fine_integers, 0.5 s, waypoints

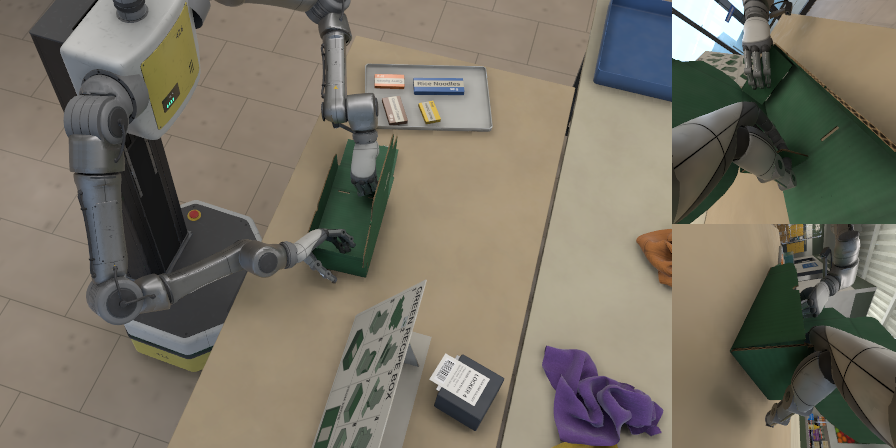R 576 -127 44, 74 11 -66, 6 97 22, 66, tips 10 1 136, 25 80 135, 6 86 135, -11 97 131. L 575 112 34, 29 5 -96, -15 99 0, 0, tips 17 -35 120, 21 -49 120, 7 -49 65, -11 -47 60. Base. Camera 906 -1062 1713, -19 52 -83, 94 35 1
57611,-12736,4363,1783,22955,2252,6578,1034,117,13555,2483,8036,13528,650,8594,13474,-1145,9654,13135,57453,11168,3392,-2150,28407,372,0,1733,-3515,12010,2110,-4917,11953,719,-4944,6492,-1066,-4713,6015,0,0,0

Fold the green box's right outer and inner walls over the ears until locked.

59015,-12104,3812,685,22487,874,5278,994,1043,13576,2383,7321,13458,647,8184,13472,-1144,9372,13135,57320,11452,1852,-2208,28528,297,0,1952,-6157,11056,2478,-3167,10596,707,-4770,6861,-1064,-4647,6047,7,-17,-9
